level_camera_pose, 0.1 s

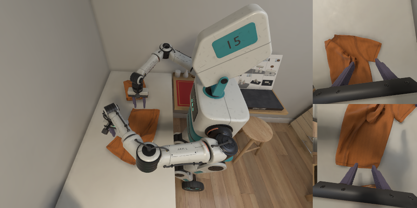R -108 813 662, 0 100 0, -100 0 5, 54. L -208 811 420, 0 100 0, -98 0 21, 80. Base. Camera 1675, 1 77 64, 100 -1 0
R473703415500600500400500505054 L448703355500600500402500521080 B500500500

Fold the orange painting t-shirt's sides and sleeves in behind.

L449703355501600500402501519066
